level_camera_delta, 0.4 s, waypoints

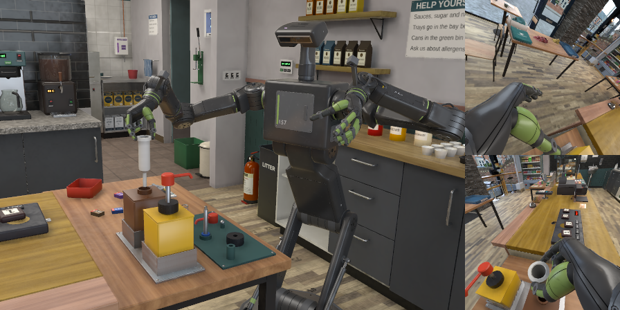R -271 276 1319, 31 77 -55, -87 -1 -50, 25, tips 15 19 124, 15 72 125, 6 45 63, -10 42 56, -22 42 51. L 253 200 1148, -86 45 -25, -37 -21 91, 96, tips 15 12 123, 21 -106 124, 4 -106 125, -13 -107 122, -28 -104 102. Base. Camera 613, 1 24 97, 100 -2 0

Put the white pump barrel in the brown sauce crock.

R498607499500500499485t501517497i502482496m500499500r500500500l500500500 L500500500500500500500 B500500500
